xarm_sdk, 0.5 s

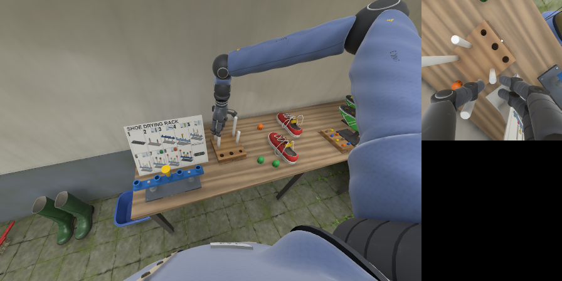R 721 -171 189, 0 0 -100, -78 63 0, 27, tips 0 -25 176, 15 25 178, -15 24 178. Base. Head -10 47. Camera 135 -19 762, 66 -11 -74, -17 -99 0
arm.set_servo_cartesian([721.2, -171.3, 189.2, 180.0, 0.1, -128.9])
arm.set_gripper_position(153)
arm.move_thumb(0.0, -25.4, 176.3)
arm.move_index(15.2, 24.5, 178.3)
arm.move_middle(-15.2, 24.3, 178.3)
base.move(0.0, 0.0, 0.0)
head.move(-9.7, 47.4)

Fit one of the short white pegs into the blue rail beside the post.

arm.set_servo_cartesian([721.9, -172.5, 146.9, 180.0, 0.1, -128.9])
arm.set_gripper_position(113)
arm.move_thumb(0.0, -22.0, 176.3)
arm.move_index(15.2, 19.5, 178.3)
arm.move_middle(-15.2, 18.9, 178.3)
